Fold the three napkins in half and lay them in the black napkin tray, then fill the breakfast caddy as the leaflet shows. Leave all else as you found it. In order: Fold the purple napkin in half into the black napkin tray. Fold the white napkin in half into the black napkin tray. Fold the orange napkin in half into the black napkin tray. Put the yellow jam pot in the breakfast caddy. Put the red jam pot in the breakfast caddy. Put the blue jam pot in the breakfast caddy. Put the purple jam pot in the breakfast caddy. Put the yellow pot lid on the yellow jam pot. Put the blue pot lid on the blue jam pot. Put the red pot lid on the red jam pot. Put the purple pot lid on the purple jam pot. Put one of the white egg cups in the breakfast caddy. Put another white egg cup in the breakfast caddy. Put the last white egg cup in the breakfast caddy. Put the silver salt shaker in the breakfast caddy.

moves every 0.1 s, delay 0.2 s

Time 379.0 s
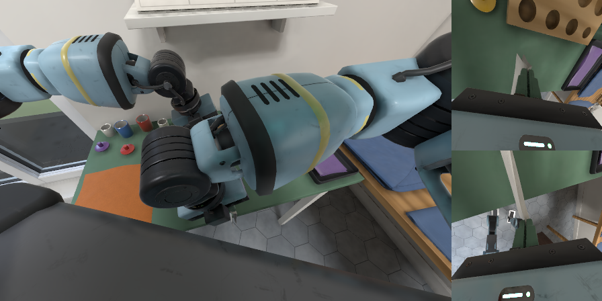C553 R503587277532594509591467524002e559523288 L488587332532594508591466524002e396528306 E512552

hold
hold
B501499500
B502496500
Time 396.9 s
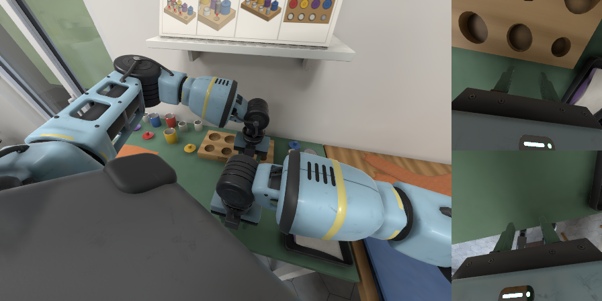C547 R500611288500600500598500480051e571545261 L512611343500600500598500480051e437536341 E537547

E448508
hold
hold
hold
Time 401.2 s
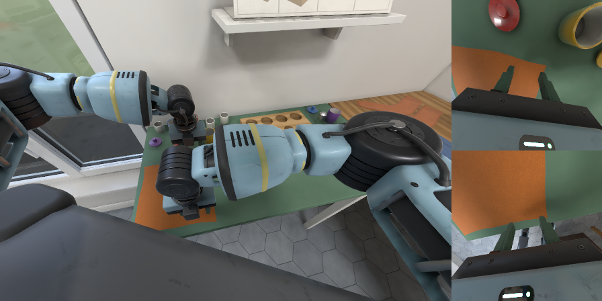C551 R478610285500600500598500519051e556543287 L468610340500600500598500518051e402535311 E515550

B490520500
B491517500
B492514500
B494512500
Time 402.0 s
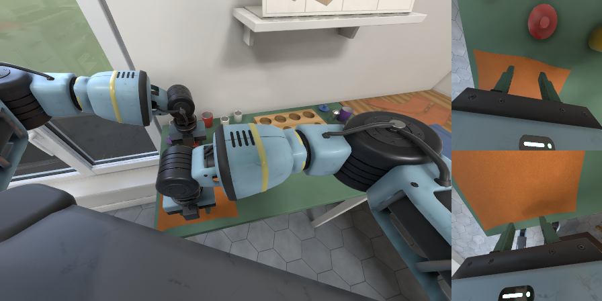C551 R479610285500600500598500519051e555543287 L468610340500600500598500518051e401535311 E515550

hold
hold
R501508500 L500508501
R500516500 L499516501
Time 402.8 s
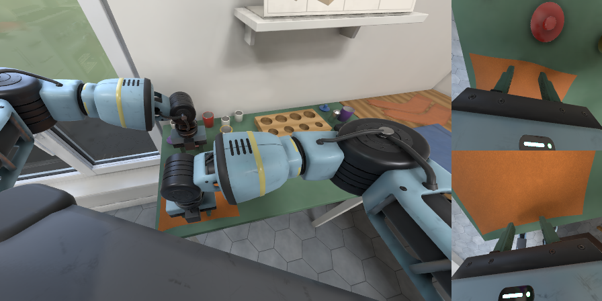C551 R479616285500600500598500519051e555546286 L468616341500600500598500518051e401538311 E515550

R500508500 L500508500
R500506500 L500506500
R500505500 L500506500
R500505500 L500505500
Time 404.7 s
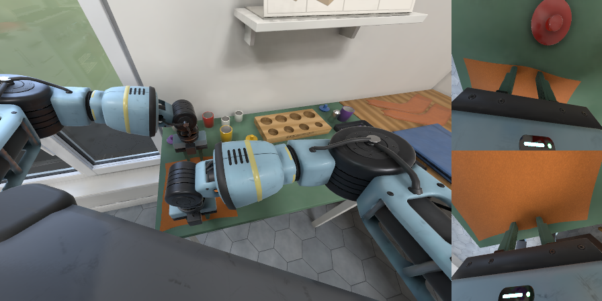C551 R479622286500600500598500519039e554550286 L468622341500600500598500518040e402541312 E515550

R500503500500500500495 L499503500500500500494
hold
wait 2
R501503500500500500494 L500503500500500500495
hold
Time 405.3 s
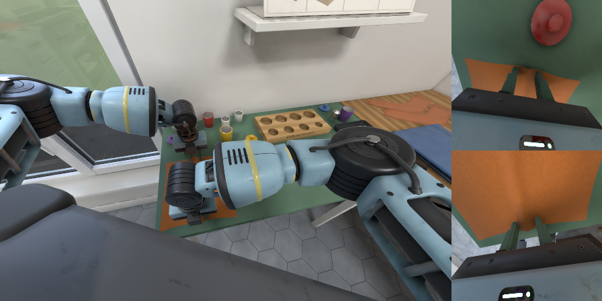C551 R478622286500600500598500519035e554550286 L468622341500600500598500518034e402541312 E515550

hold
hold
R500503500499500500494 L500503500500500500494
hold
hold
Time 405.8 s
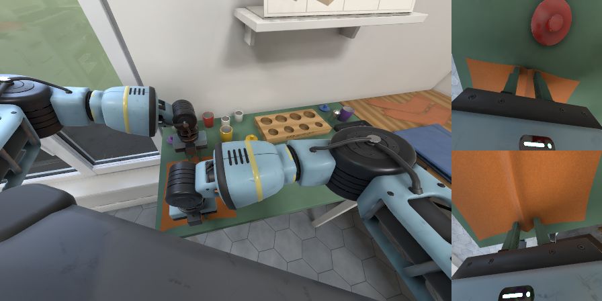C551 R479622286500600500598500519029e554550286 L468622341500600500598500518030e402541312 E515550

hold
R500503500500500500495 L499503500499500500494
hold
hold
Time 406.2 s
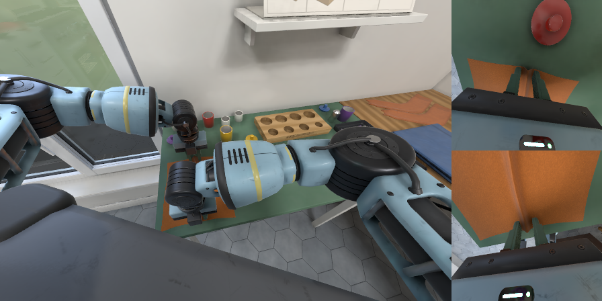C551 R479622286500600500598500518020e554550286 L468622341500600500598500518019e402541312 E515550

hold
R500503500500500500493 L500503500500500500495
hold
hold
hold
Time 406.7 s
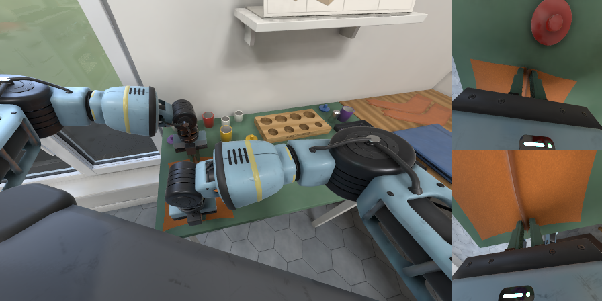C551 R479622286500600500598500518014e554550286 L468622341500600500598500518015e402541312 E515550

R500503500500500500493 L499503500500500500493
R500503500500500500493 L499503500500500500493
R501503500499500500495 L500503500500500500495
hold
L499503500
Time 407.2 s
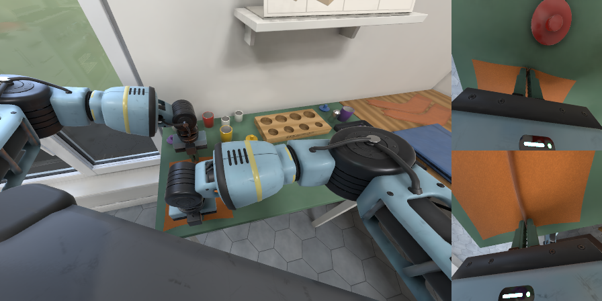C551 R478622286500600501598500518004e554550286 L468622341500600500598500518006e401541312 E515550

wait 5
R501498500 L499499500
R501494500 L499494500
R500489501 L500488500
R500486500e501489501 L500485500
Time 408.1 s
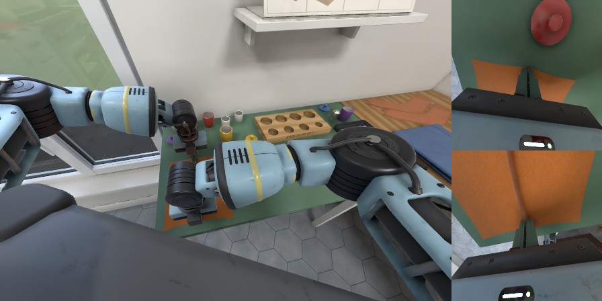C551 R479621285500600500598500518002e554550286 L468622341500600500598500518002e401541312 E515550

R500483499 L500483500
R500480499 L500481499e499488499
R500478498 L501478498
R501476497 L501476497
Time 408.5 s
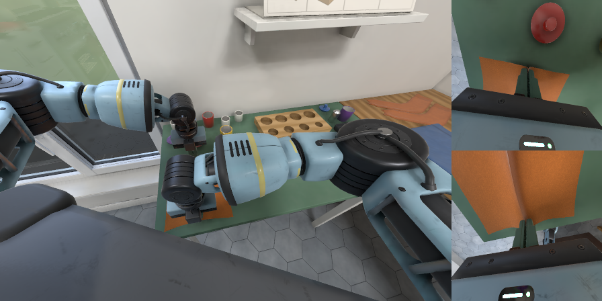C551 R479615285500600500598500519002e555546286 L468615341500600500598500518002e400538311 E515550

R501475497 L501475497
R501476496 L501476496
R501479495 L501479496
R501482496 L502482495
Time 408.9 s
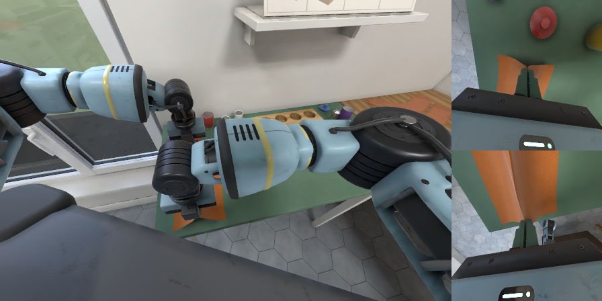C551 R479605284500600500598500518002e556541287 L468605340500600501598500518002e399533310 E515550

R504485496501499496500 L504485495500499496500
R508487495502499492500e493484499 L507487495501499493500
R511488494502499491500e494482498 L511488495502499491500e492496496
R515489494501499491500 L515488495502499491500
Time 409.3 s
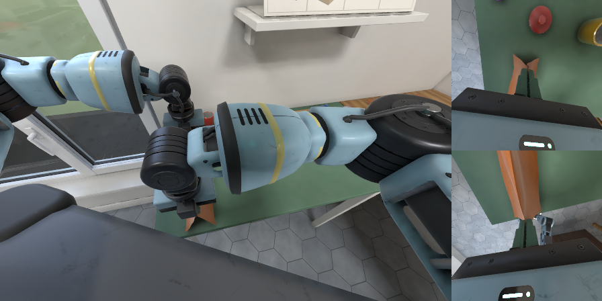C551 R480596282502600500598498519002e556536286 L469596337502600501598498519002e397530309 E515550

R520489494501500491500 L519489494501499491500
R524491494502500491500 L521492493501499491500
R526492494502499491500 L524492493502499491500
R527493493501499491500 L526492493502499491500
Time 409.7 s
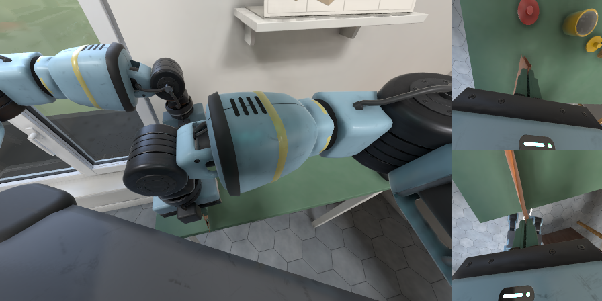C551 R487591280516599503597484520002e555529286 L476591335516599503597484520002e395529308 E515550

R529494492501499491500 L528494492502500491500
R528495493502499491500 L526496493502500491500
R518498496 L517498495501500494500
R506500498500500498500
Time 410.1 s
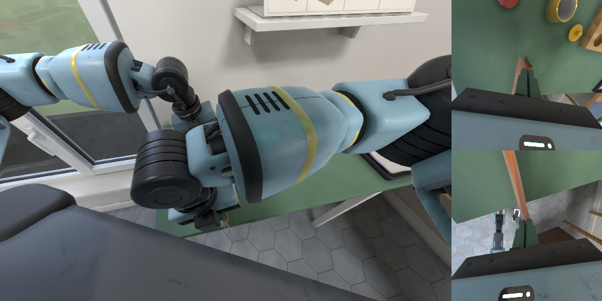C551 R499588276529596506593471521002e559525285 L487588332528596506593471520002e397530309 E515550

hold
hold
R500500500
hold
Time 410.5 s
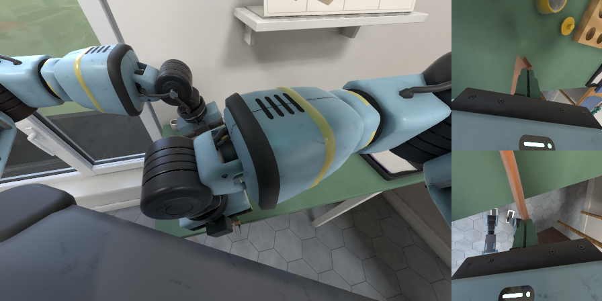C551 R503587275533594508592466521002e560524285 L491587331533594507592466520002e398530309 E515550

hold
hold
hold
hold
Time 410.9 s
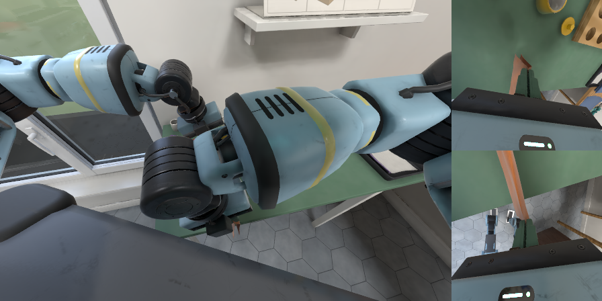C551 R503587275533594507592466520002e560524285 L491587331533594507592466520002e398530309 E515550

B500499500
B501497500
B503494500
B505491500
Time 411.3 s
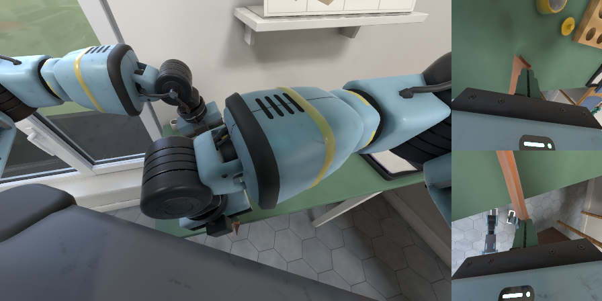C551 R504587275533594507592466520002e561524285 L491587331533594507592466520002e398530309 E515550

B506489500
B507486500
B509483500
B510480500
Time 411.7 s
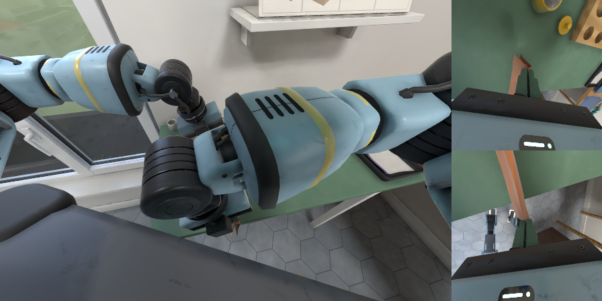C551 R503587275533594507592466520002e560524285 L491587331533594507592466520002e398530309 E515550

B511478500
B512476500
B513474500
B514472500
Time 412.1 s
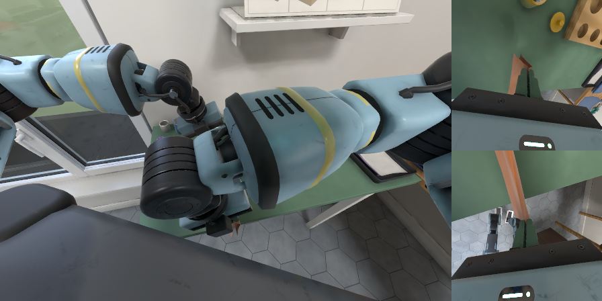C551 R503587275533594507592466520002e560524285 L491587331533594507592466520002e398530309 E515550

B516470500
B517468500
B517467501
B517466501
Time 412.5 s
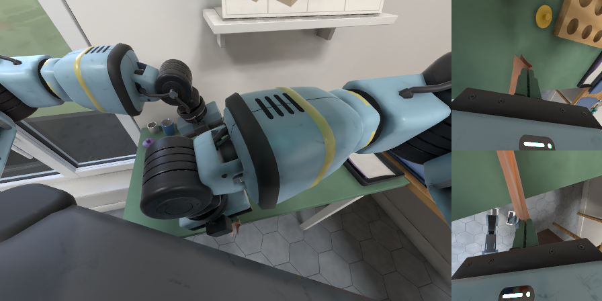C551 R504587275533594508592466520002e561524285 L491587331533594507592466520002e398530309 E515550

B518464500
B519463500
B519462500
B519461500
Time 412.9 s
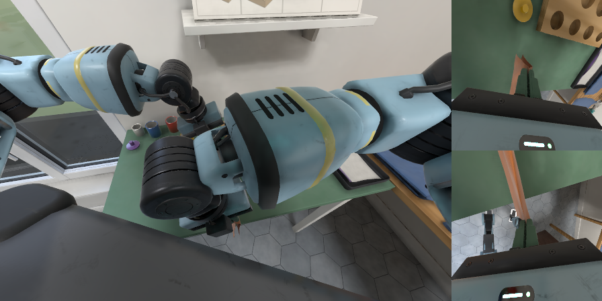C551 R504587275533594507592466520002e561524285 L491587331533594507592466520002e398530309 E515550

B520461500
B520462500
B520461500
B520461500
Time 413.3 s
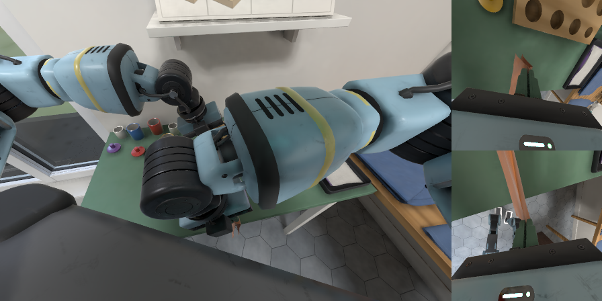C551 R503587275533594508592466520002e560524285 L491587331533594507592466520002e398530309 E515550

B519462500
B519462500
B519463500
B518464501
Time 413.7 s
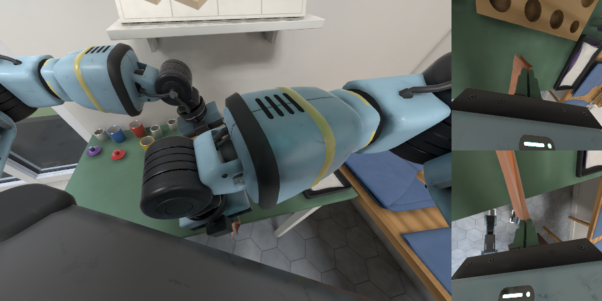C551 R503587275533594507592466520002e560524285 L491587331533594507592466520002e398530309 E515550

B518465501
B517466500
B516468500
B515470500
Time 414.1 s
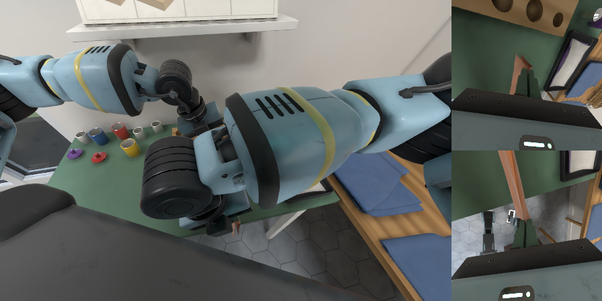C551 R503587275533594507592466520002e560524285 L491587331533594507592466520002e398530309 E515550

B515472500
B514474500
B512475500
B511478500
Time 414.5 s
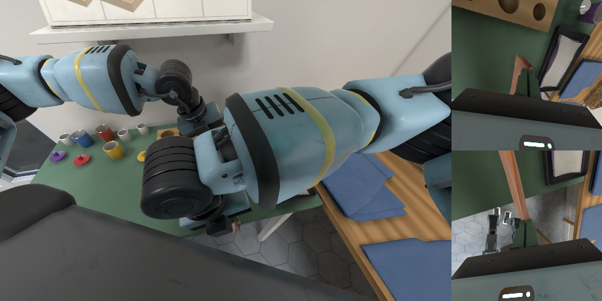C551 R503587275533594507592466520002e560524285 L491587331533594507592466520002e398530309 E515550

B510481500
B509483500
B507485500
B506488500
